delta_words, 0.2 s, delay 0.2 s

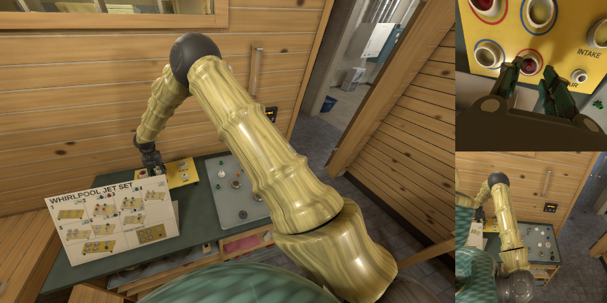R -377 632 557, 0 100 0, 96 0 28, 42. Base. Head -22 40. Camera 753, 0 64 77, 100 0 0

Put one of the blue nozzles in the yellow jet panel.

R right 65 up 36 away 15 tipaway 0 B500500500 E501500
